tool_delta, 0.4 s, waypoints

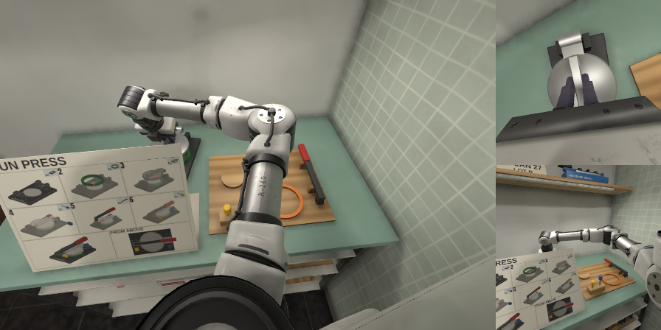R -276 513 576, 3 91 42, 100 0 -9, 16. Base. Camera 609, 0 75 66, 100 0 0

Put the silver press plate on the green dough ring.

R499502502500500500484 B500500500
